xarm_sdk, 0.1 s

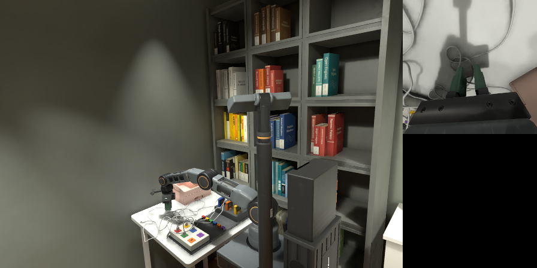R 686 116 49, 1 1 -100, 73 -68 0, 18. Base. Camera -495 832 762, 74 -65 -18, -67 -74 -6
arm.set_servo_cartesian([686.4, 115.5, 49.2, 179.9, -1.2, 46.8])
arm.set_gripper_position(167)
base.move(0.0, 0.0, 0.0)

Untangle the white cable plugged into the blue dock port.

arm.set_servo_cartesian([686.6, 113.9, 45.1, 180.0, -4.5, 46.8])
